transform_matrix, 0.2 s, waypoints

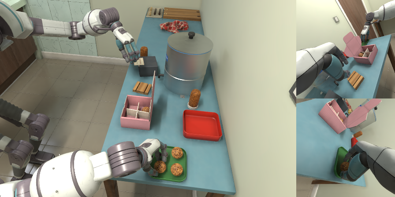R 934 -280 38, 40 -4 -92, 27 96 8, 41, tips 21 27 153, 30 88 155, 6 88 154. L 740 226 179, 29 -24 -93, -70 60 -38, 26, tips 21 -35 153, 30 -81 154, 6 -81 154. Base. Camera 915 -686 759, -6 73 -68, 99 11 4
right matrix: -0.877 0.267 0.400 0.934 0.276 0.960 -0.036 -0.280 -0.394 0.079 -0.916 0.038; gripper: 0.041; thumb: 0.021 0.027 0.153; index: 0.030 0.088 0.155; middle: 0.006 0.088 0.154
left matrix: -0.653 -0.701 0.287 0.740 -0.758 0.605 -0.245 0.226 -0.002 -0.377 -0.926 0.179; gripper: 0.026; thumb: 0.021 -0.035 0.153; index: 0.030 -0.081 0.154; middle: 0.006 -0.081 0.154
base: 0.000 0.000 0.000

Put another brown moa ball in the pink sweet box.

right gripper: 0.026; thumb: 0.022 0.032 0.152; index: 0.030 0.085 0.154; middle: 0.006 0.089 0.154
left matrix: -0.653 -0.701 0.287 0.740 -0.758 0.605 -0.244 0.226 -0.002 -0.377 -0.926 0.179
